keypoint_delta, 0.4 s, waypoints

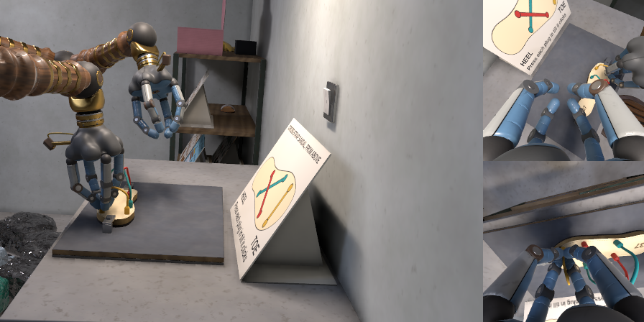R -295 400 1186, 16 99 1, 79 -14 60, 2, tips 0 -13 178, 13 -1 178, 1 8 180, -8 -2 182. L -186 255 1372, 31 81 -50, -29 -42 -86, 29, tips 0 24 179, 25 0 179, 0 -24 179, -24 0 179. Camera 468, 2 23 97, 100 -7 0

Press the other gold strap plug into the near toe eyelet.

R499505500497500496509497505t500494501i505501500m499507499r493502497 L501501500499498497501502504t500500500i500500500m500500500r500500500
